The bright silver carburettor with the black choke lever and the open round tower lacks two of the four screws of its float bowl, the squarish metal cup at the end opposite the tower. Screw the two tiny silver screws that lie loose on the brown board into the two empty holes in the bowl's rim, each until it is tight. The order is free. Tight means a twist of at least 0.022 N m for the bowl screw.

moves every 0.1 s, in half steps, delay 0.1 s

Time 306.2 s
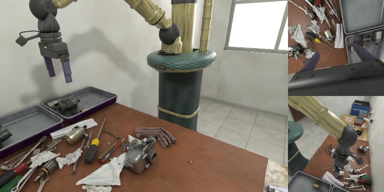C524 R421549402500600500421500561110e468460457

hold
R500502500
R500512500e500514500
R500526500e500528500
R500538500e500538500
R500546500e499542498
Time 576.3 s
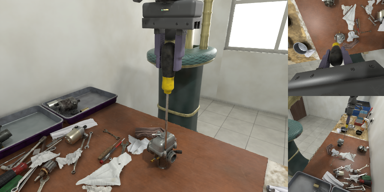C524 R512526346498600502424497564033e525454422

R501500502499574503500
R501500502499574503500
R501500502499574503500
R495500504498572501500
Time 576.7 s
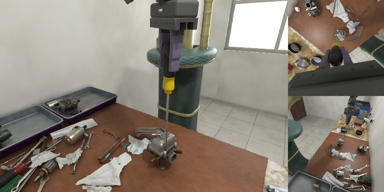C524 R513526346498600502470497595033e528454421

R497500504498572501500
R500500504499574503500
R498500501501574502500
R500500500501574502500
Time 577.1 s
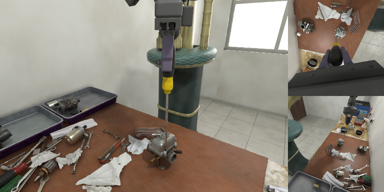C524 R512526347499600501526499597033e531454421

R502500504499574503500
R504500505499572503500
R504500503499572503500
R502500499501574502500
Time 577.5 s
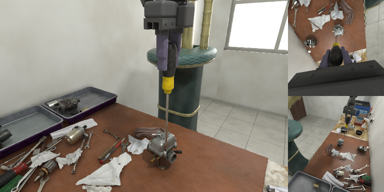C524 R513526347498600502573500568033e534455421

R500502504498574501500
R500500504498572501500
R500500500501566502500
R504500503499556503500
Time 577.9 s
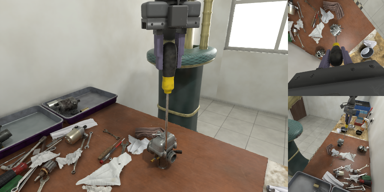C524 R513526347499600501598500519033e538455421

R504500498501534502500
R499500503500514500500
R495500503
hold
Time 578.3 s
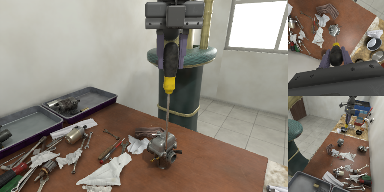C524 R513526348499600501600501498033e540456420

hold
hold
R496494495502474499500
R496488497502446499500
